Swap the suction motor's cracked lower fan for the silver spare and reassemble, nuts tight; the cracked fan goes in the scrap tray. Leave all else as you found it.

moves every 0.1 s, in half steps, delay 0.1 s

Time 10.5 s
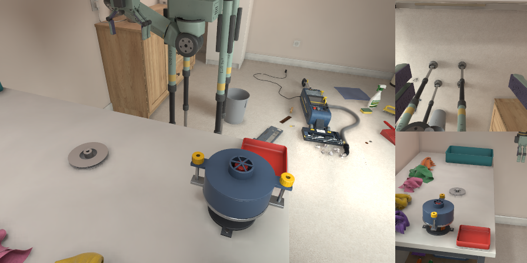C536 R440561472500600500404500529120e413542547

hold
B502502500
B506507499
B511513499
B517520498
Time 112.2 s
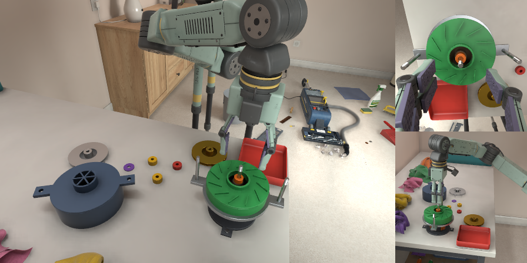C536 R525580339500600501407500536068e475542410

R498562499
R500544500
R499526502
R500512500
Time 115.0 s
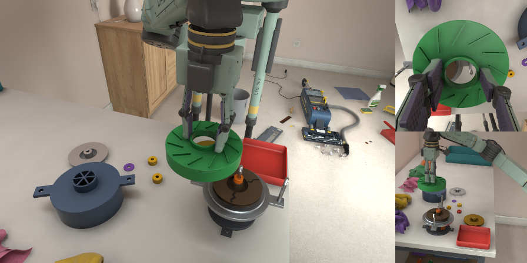C536 R501563331501600501407500536050e478537410

R412620474
R434634481e452562511
R457636488e455560516
R476622495
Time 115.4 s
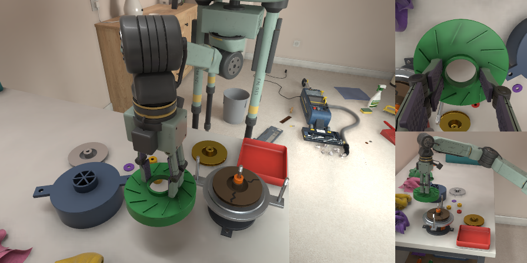C536 R483588326500600501407500536050e469549412

R490602497
R497574498
R498550499
R500528500
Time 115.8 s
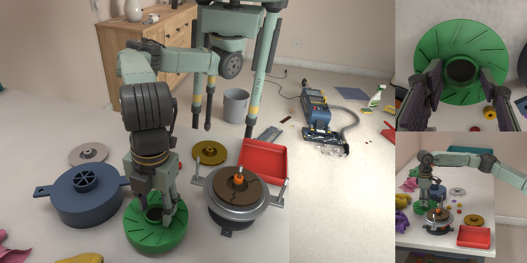C536 R481608326500600500407500536050e463559413

hold
R502504501500500500518
R500504500
hold
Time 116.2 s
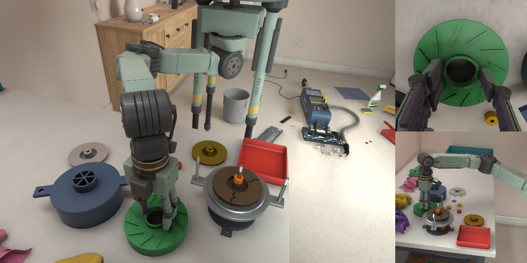C536 R481610326500600500407500536052e462561413

hold
hold
hold
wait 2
R500474500
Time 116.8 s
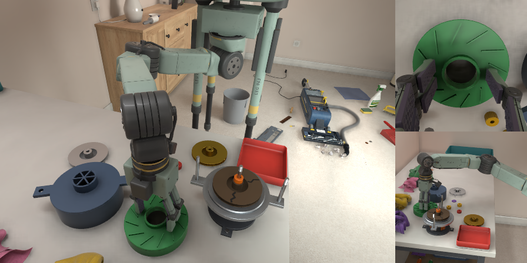C536 R481611326500600500407500536068e462561413

R502446501500500500467
R514416505
R528400509
R556398515
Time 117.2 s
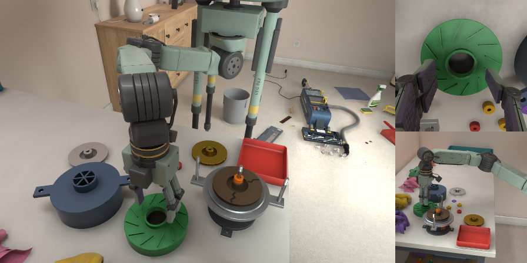C536 R482601326500600500407500536065e464556413

R582408521
R604430528
R618450533
R619472535
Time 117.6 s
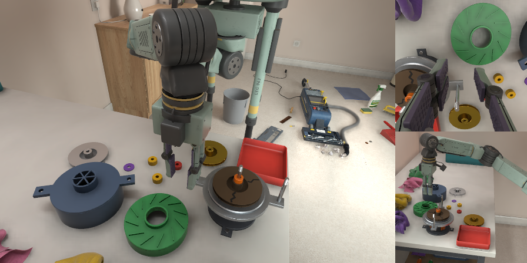C536 R498582330500600500407500536035e469546412

R618486533
R591504526
R562520517
R531540508
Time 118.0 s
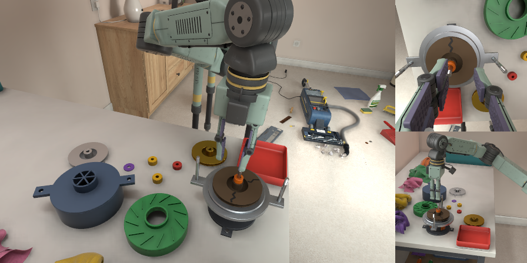C536 R521578337499600500407499535035e474542410

R510554503
R500556500
R498550499
R500536500
